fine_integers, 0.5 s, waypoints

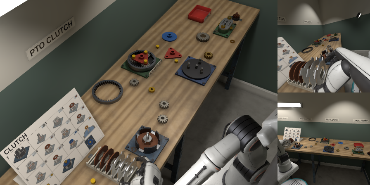R 369 404 81, 73 17 -66, 33 -94 13, 71, tips 22 4 176, 22 131 178, 9 62 106, -14 57 94, -30 55 85. Base. Camera -159 778 1275, 53 -42 -73, -62 -78 0
36910,40367,8063,-27866,-5591,-12902,7141,2184,368,17633,2167,13112,17829,909,6168,10572,-1398,5747,9377,-3037,5532,8472,0,0,0

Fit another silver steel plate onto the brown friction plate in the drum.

36826,40293,8068,-27868,-5591,-12901,5224,2106,1316,17627,2160,12343,17819,909,6168,10372,-1398,5747,9177,-3037,5532,8272,-2,-11,0
